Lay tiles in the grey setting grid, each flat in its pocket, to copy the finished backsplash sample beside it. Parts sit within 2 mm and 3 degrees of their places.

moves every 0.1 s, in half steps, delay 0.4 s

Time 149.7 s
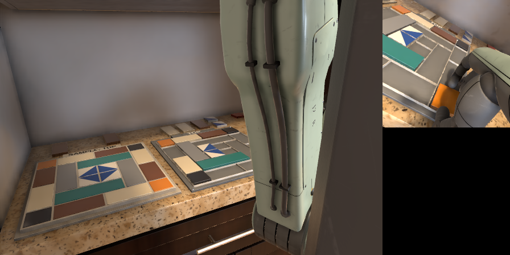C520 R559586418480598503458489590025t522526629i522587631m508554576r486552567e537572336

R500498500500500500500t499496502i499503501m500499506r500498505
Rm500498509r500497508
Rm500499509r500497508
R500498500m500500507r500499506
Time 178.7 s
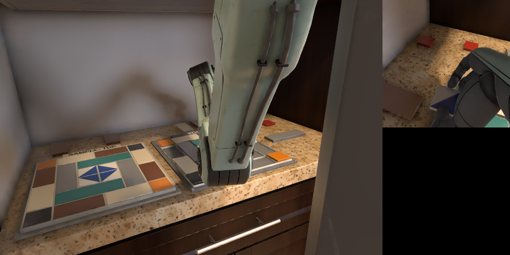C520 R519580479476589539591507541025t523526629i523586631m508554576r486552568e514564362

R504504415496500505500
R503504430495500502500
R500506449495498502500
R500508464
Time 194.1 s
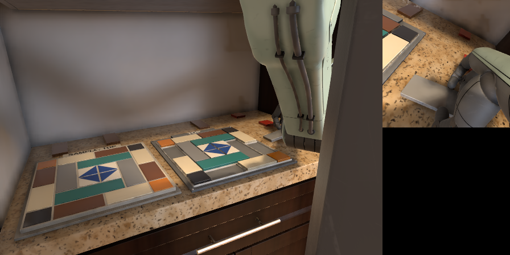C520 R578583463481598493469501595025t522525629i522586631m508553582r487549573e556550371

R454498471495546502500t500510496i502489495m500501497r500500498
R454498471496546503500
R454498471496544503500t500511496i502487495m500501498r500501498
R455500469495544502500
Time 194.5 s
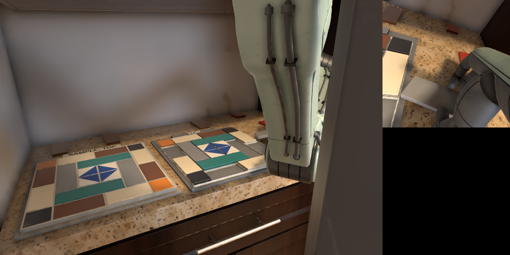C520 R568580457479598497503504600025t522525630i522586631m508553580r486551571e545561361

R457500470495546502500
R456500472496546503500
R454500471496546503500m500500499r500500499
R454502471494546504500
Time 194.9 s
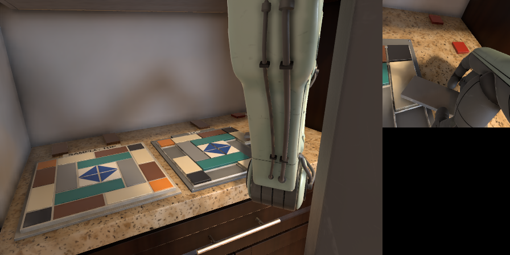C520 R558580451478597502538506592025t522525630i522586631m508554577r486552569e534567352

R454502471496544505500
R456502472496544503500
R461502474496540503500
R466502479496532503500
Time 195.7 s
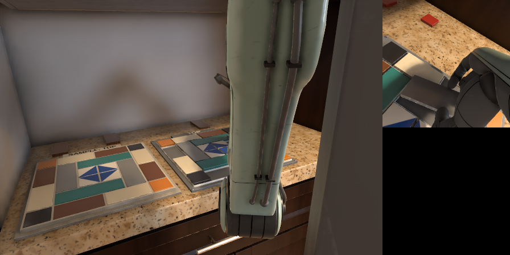C520 R540580439479597515587512548026t522525630i522586631m508554576r486552568e521572342

hold
hold
R501500498504500500500
R501502498510500503500
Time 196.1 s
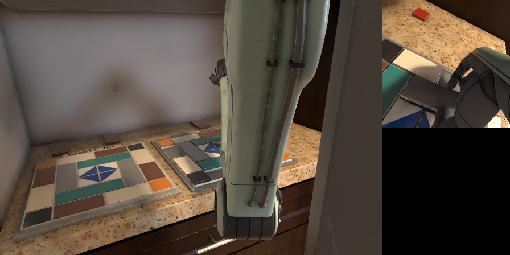C520 R537581437479596516590513541026t522525630i522586631m508554576r486552568e520572342

R502502496514500503500
R502504496520502501500
R500504496517502502500
R499502497513500502500
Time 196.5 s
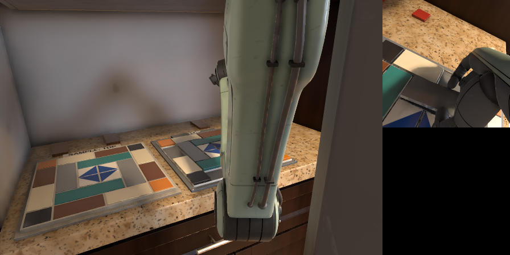C520 R537581437478596519590512542026t522525630i522586631m508554576r486552568e520573340

R500504500
R500508500
R500512500
R501512498
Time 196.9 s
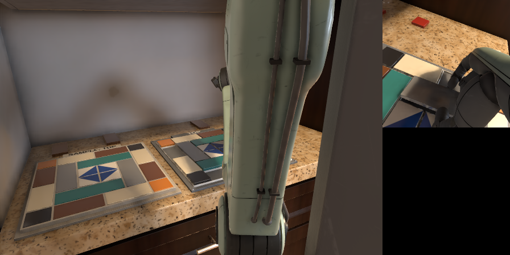C520 R538582437477593530590508542026t522525630i522586631m508554576r486552568e519574331

R501510498
R500508500
hold
hold
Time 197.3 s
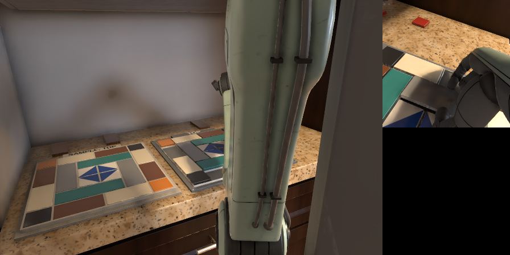C520 R538584437477592531590508543026t522525630i522586631m508554576r486552568e519575329

R500500504
R501502507501500498500t500508498i502490496
R498502504507500490500t500503499i501497499
R497502501511500483500t500500499i500501500
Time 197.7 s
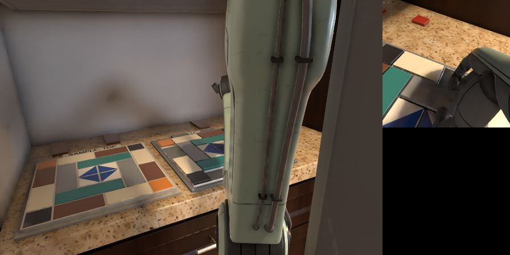C520 R538585437477592531590508543026t522525630i522586631m508554576r486552568e519575329

R497500501506500487500
R500500500t500499500i499502500
Rt500497500i499504500m500499503r500499502
Rt498496503i499505501m500499506r500498506
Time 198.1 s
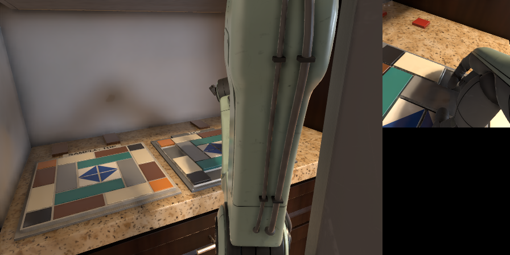C520 R538586438484592535590500543026t522525630i523585631m508554576r486552568e518575326

Rt499496503m500499506
Rt497497503
R498502499t497496502
R497492501t497496502
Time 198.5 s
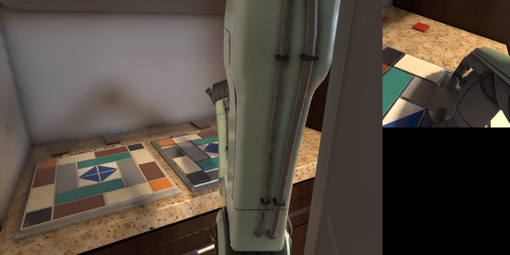C520 R538585438485592535590498543029t522523629i522590631m508553579r487550570e518575325

R496482505t498496502
R487478527t501498500m500500501r500500501
R475480550t502502498m500500504r500499503
R465488572498502499500t502503498m500500505r500499504
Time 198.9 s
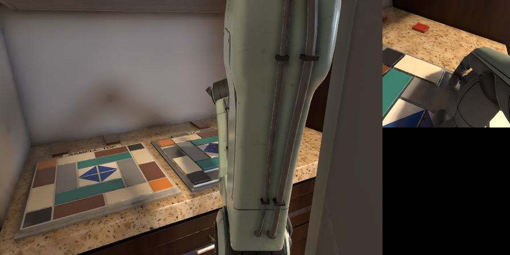C520 R538584438485592535590498543033t520520632i521591632m508553583r486550574e518575326

R460494587m500500504r500499504
R454496593497500501500t500501499m500500503r500500503
R454496595r500500502
R454498595500502500500
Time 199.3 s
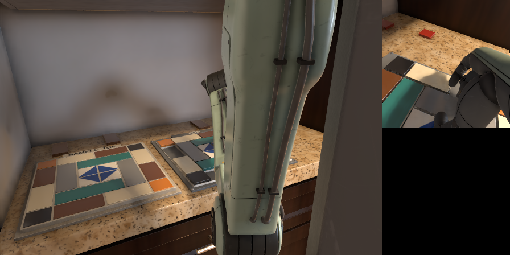C520 R533580448486593535591498542032t521520631i521591632m508553586r487549576e517573338

R454498595500502500500
R454498595
R454500595500500500500
R454500593499502502500
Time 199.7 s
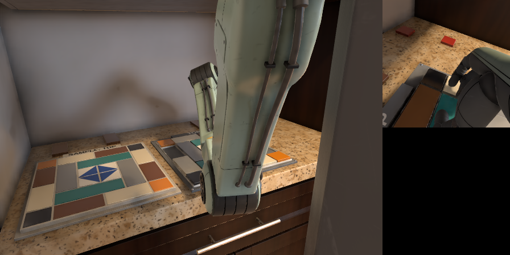C520 R522580470486593533591499541031t521522630i521591632m508553589r487549580e513566358

R457500588
R463504575500500500500
R471506559
R481508540
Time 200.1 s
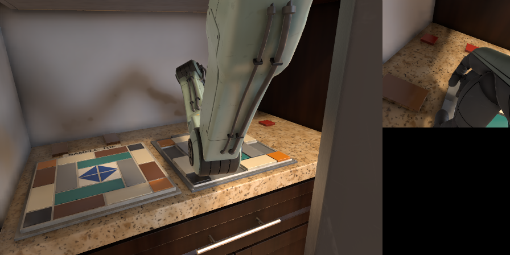C520 R512580491486594532592500540031t521522630i521591632m508553589r487548580e508555376

R489510523
R495506511
hold
hold
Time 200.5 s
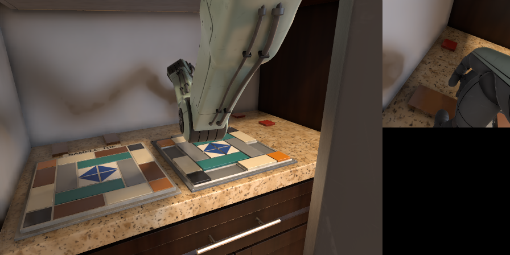C520 R505582504486594531592500540031t521522630i521591632m508553589r487548580e503544388

R502514501
R502526501
R500526500
R500520500t501502498i501498498
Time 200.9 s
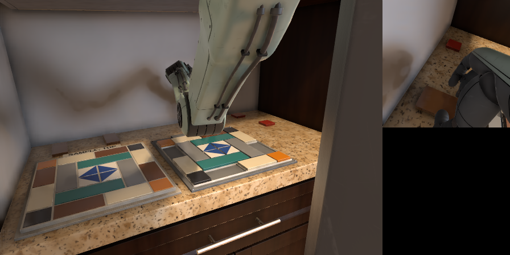C520 R504582506486594532592500540031t521522630i521591632m508553589r487548580e503543388

R500512500t501505498i501495498
Ri501495499
Ri500495500
Rt499497501i500495500
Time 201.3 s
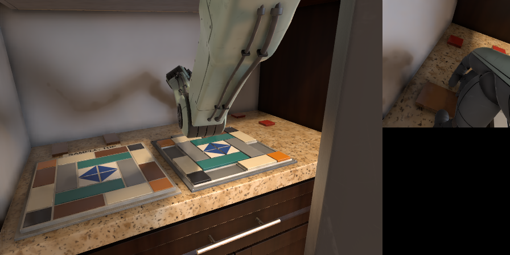C520 R505588506486594532592500540030t521522630i522591632m508553589r487548580e503544388

Rt500501501i501497499m500500499r500500499
Rt500506499i501494497m500500496r500500496
Rt501511498i501492497
Ri501492497m500500496r500500496
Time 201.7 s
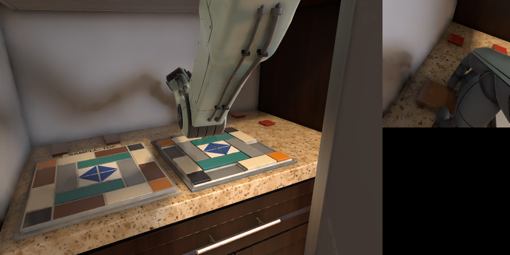C520 R505588506486594532592500540025t522524629i522586631m508553589r487548580e503544388

Rt501512496i501489497m500500496r500500497
R501490498m500500496r500500497
R499476493i502488496m500500496r500501497
R490466475m500500496r500501497
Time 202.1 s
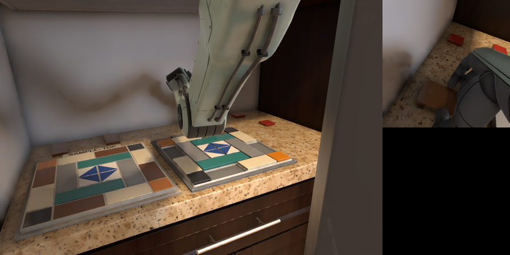C520 R505588506486594532592500540025t522525630i522585630m508553585r487549575e503544388

R483466452501500498500
R477474429500500496500m500500497r500501497
R470484410501500494500
R468494402501500494500m500501498r500501498
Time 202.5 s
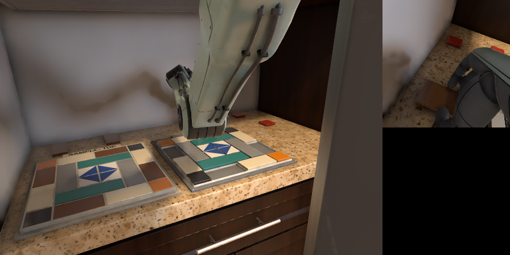C520 R504584503486594532592500540025t522525630i522586631m508553580r487549571e503546386

R468500397500500496500
R468500397500498496500
R468500397501498494500
R466502397
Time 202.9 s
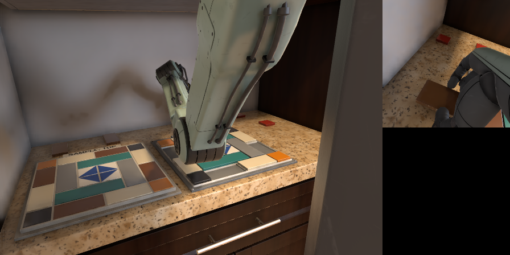C520 R498580485490594533591496540025t522525630i522586631m508553577r486551568e501557372

R466502397498500495500
R469502400499500493500
R470502405500498496500
R473504418499498497500
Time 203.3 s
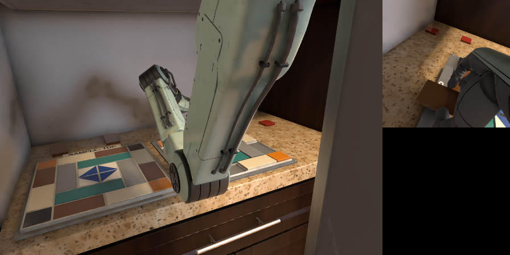C520 R491580462493594534591492541025t522525630i522586631m508554576r486551568e501566355

R479504434499500497500
R484504455499500497500
R490504471
R495504487498500499500
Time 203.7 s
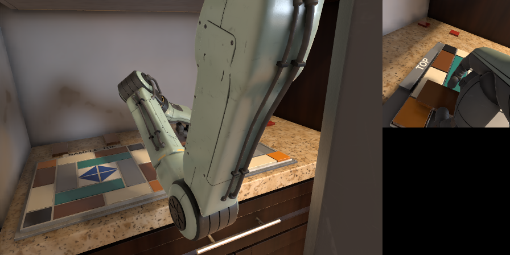C520 R485580441496593535590488542025t522525630i522586631m508554576r486551568e502571340

hold
hold
R500498500
R500500500
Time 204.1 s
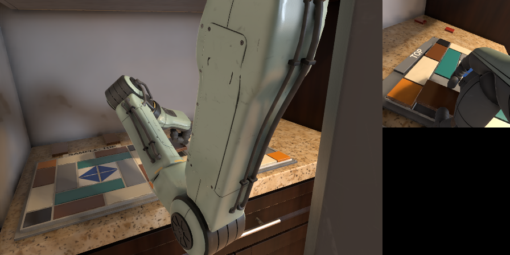C520 R482581434497594535590487542025t522525630i522586631m508554576r486551568e503572336

R500506500
R502512501
R502514501
R500516500
R498512499
